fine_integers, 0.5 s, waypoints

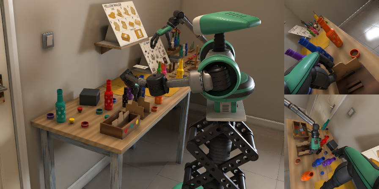R 385 -353 387, -1 0 -100, 88 48 -1, 96, tips 15 -12 123, 21 106 124, 4 106 125, -13 107 122, -28 104 102. L 493 -190 77, -2 -8 -100, 26 96 -8, 8, tips 15 -35 124, 24 -56 126, 7 -58 125, -10 -40 66, -21 -39 60. Base. Camera 122 1591 822, 18 -91 -36, -98 -21 5
38523,-35266,38673,-15978,-26953,138,9600,1501,-1207,12306,2109,10567,12423,397,10635,12531,-1252,10672,12161,-2814,10439,10221,49337,-19040,7720,-4075,-31000,1303,759,1495,-3471,12423,2404,-5643,12580,677,-5816,12509,-968,-4047,6588,-2104,-3879,5973,0,0,0

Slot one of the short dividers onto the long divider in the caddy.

38494,-35257,38699,-15982,-26955,137,9600,1492,-1200,12307,2113,10562,12425,393,10631,12533,-1256,10666,12164,-2815,10434,10224,49367,-19057,7485,-4078,-31025,1311,0,1693,-5198,11811,2143,-4406,12232,582,-4817,12127,-975,-4012,6538,-2124,-3923,5935,1,0,-1
